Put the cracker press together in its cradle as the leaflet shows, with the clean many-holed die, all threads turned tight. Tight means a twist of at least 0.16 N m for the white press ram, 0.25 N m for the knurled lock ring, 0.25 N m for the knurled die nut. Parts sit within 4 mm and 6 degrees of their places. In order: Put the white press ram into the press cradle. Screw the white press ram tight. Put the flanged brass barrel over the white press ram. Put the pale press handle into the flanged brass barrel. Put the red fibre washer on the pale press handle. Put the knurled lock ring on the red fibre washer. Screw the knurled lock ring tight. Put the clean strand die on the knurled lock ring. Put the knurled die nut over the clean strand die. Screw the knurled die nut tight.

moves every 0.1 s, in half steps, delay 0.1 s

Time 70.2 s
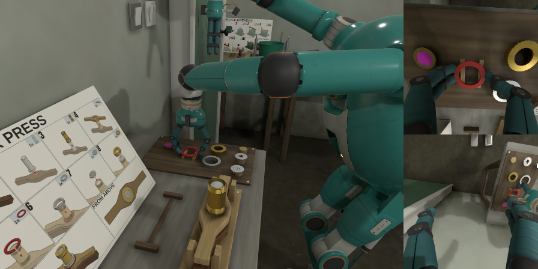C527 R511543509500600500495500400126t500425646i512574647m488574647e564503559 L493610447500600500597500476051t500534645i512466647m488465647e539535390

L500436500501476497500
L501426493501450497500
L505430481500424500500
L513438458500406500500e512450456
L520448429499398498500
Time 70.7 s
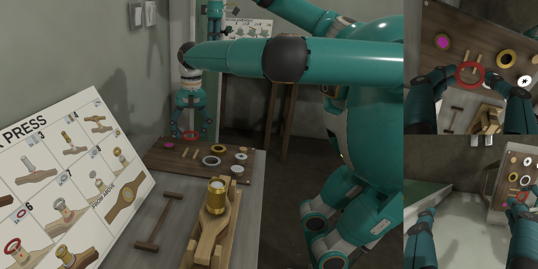C527 R511543509500600499495499400126t500425646i512574647m488574647e564503560 L494593444500600500598500521051t500534645i512467647m488466647e540524384

L526456405501396497500
L531458393502396499500
L532460390499396498500
L532460390499394498500e556466416
L530466391499396498500e561466422
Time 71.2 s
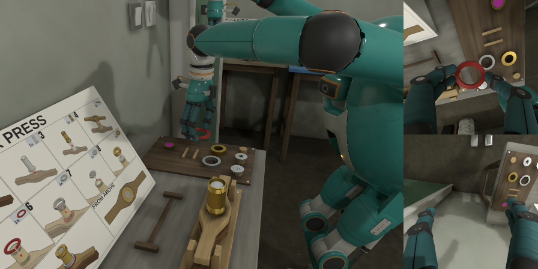C527 R511543508500600499495499400126t500425646i512574647m488574647e563503560 L502581417500600500536500593051t500534645i512467647m488466647e553514359

L531476393501396497500e564476427
L532488394501396497500e563486432
L529496401499396498500e562492442
L526506412499398498500e551498455
L520504429500402500500
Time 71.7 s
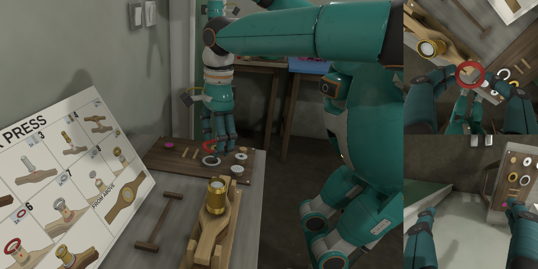C527 R511543509500600500495500400126t500425646i512574647m488574647e563503560 L510577388500600500442500581051t500534645i512467647m488466647e569510341

L515506450500420500500
L511506466499446498500
L504504482499470498500
L501502493499486498500
hold
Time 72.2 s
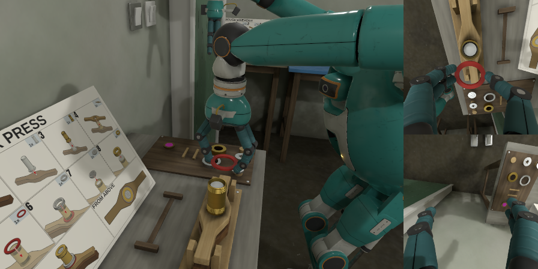C527 R511543509500600499495499400126t500425646i512574647m488574647e563503560 L513578378501600500408500539051t500534645i512467647m488466647e574510337

hold
L500500500
hold
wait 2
L497502490
L493504479
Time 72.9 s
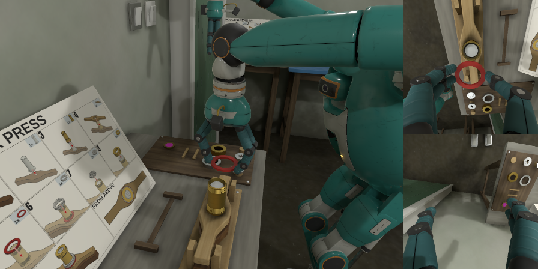C527 R511543509500600499495499400126t500425646i512574647m488574647e563503560 L513578377501600500408501538051t500534645i512467647m488466647e574510337

L487506468
L485508465
L487510468
L491512475
L495514487
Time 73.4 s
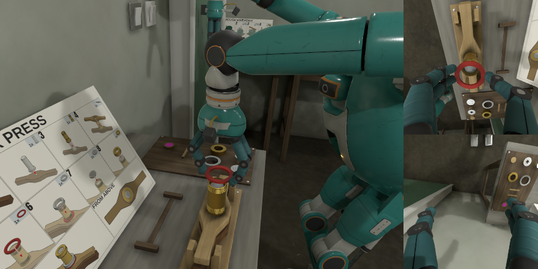C527 R511543509500600500495499400126t500425646i512574647m488574647e563503559 L509581369501600500408501538051t500534645i512467647m488466647e575512336

L497512495499500503500
hold
hold
hold
L501502502
L501506502501500497500
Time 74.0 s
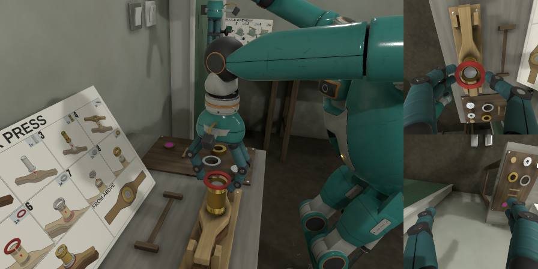C527 R511543509500600500495499400126t500425646i512574647m488574647e563503560 L509582368500600500408500538051t500534645i512467647m488466647e575512336

L503510501
L500510500
L499508498
L500508500
hold
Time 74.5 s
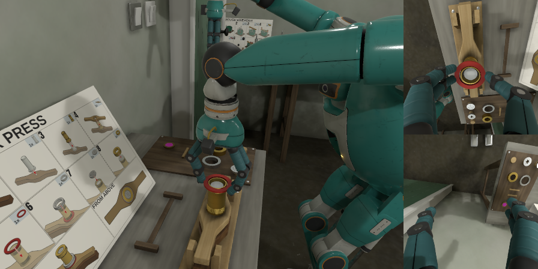C527 R511543509500600500495500400126t500425646i512574647m488574647e563503560 L509585368501600500408501538051t500534645i512467647m488466647e574513336

L500502500
hold
hold
L500508500
L500518500
L501530502
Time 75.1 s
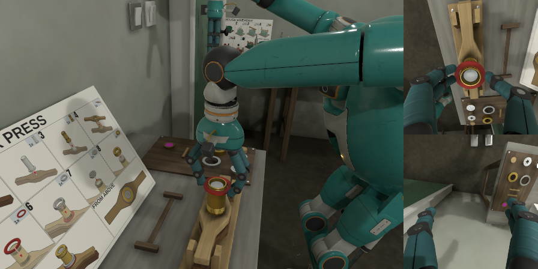C527 R511543509500600500495499400126t500425646i512574647m488574647e563503560 L509587368501600500408501538051t500534645i512467647m488466647e574514336

L500538500e492506502
L502540499e492506502
L500534500e492504502
L501530502e495508503
L500520500
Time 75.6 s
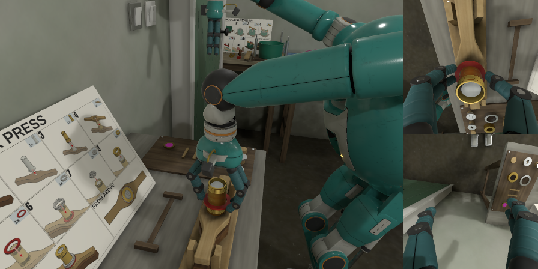C527 R511543509500600500495500400126t500425646i512574647m488574647e563503560 L509596369501600500408501538051t500534645i512467647m488466647e572516337

L502516499
L502512499
L500506500
hold
hold
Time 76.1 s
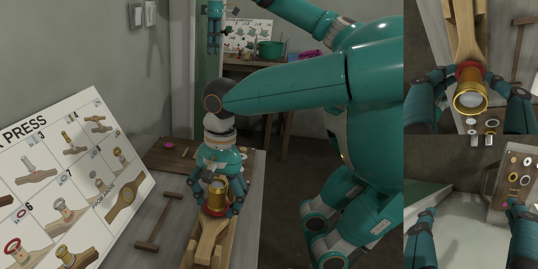C527 R511543509500600500495499400126t500425646i512574647m488574647e563503560 L509599368501600500408501538051t500534645i512467647m488466647e572517337

hold
L500498500t500495499i500504499m500504499
Lt500499500i500501500m500500501
L500496500t500501500i500498500m500498500
L500492500t500503500i500497500m500497500
L500482500t500504500i500496500m500496500
L500468500t500508500i500492500m500493500
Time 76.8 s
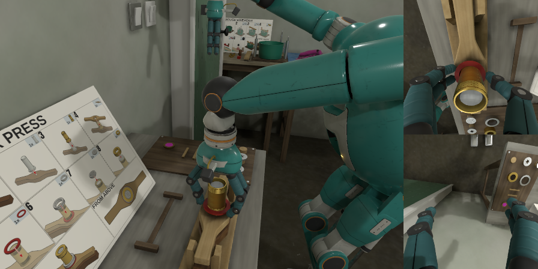C527 R511543509500600500495500400126t500425646i512574647m488574647e563503560 L509598368501600500408501538056t500537645i512464647m488463647e572516337

L500444500500498500500m500495500
L499428503500496500500t500502500i500498500m500499500
L499430507500490500500
L500446516500484500500
L499472539500478500500
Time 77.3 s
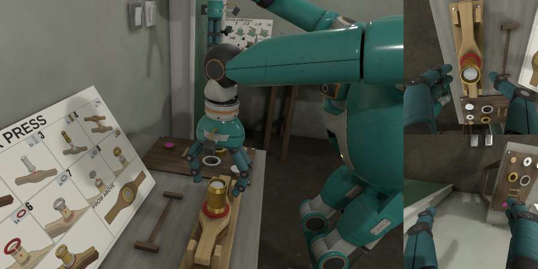C527 R511543509500600500495499400126t500425646i512574647m488574647e563503559 L509582370501600500406500533066t500542646i512459647m488459647e575512337

L497498568500476500500
L496518594500474500500e456496536
L499530611500474500500e446496547
L499534620500474500500
L500536622502474499500
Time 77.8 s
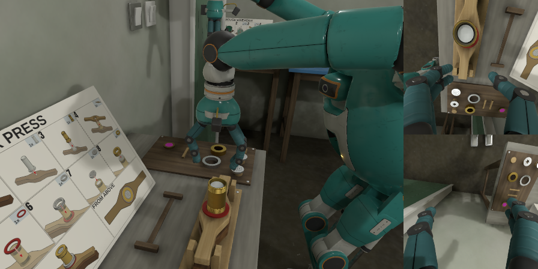C527 R511543509500600500495500400126t500425646i512574647m488574647e563503559 L509584392501600499401501510065t500542646i512459647m488459647e563511347

L499536620503474501500
L500536617503474501500
L500534610502474499500e448510575
L499534599500474500500e456508576
L499534576500476500500
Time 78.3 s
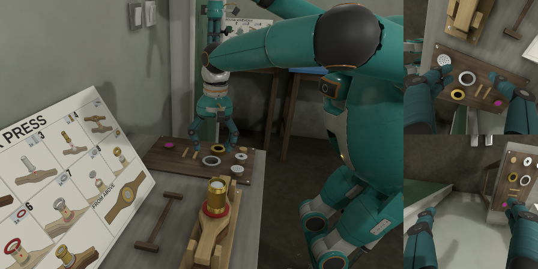C527 R511543509500600500495500400126t500425646i512574647m488574647e563503559 L509594424501600500401501485065t500542646i512459647m488459647e548514367

L501534555502478499500
L501530530502482499500
L500522512501490502500
L499512503501496502500
L500504500
